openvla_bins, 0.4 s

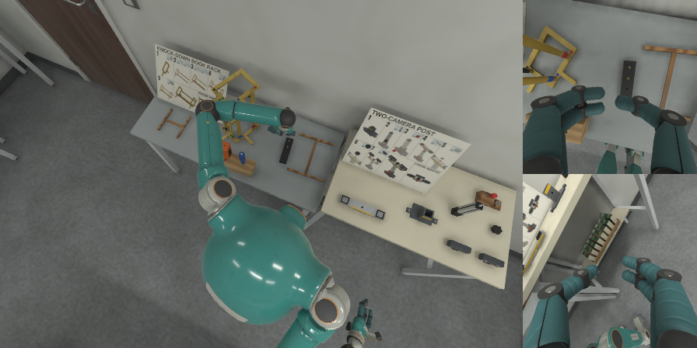R 444 563 1099, 56 -36 75, 24 93 27, 34, tips 0 -26 145, 12 25 146, -12 25 146. L 92 -199 1234, -2 6 100, 96 29 0, 12, tips 0 15 129, 12 -14 131, -12 -14 131. Base. Camera 1295, 1 -33 -94

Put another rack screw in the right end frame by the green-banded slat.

128 128 128 128 128 128 68 128 128 128 128 128 128 128 128 128 168 151 174 89 145 124 24 128 128 128 128 128 128 128 128 128 128 128 128
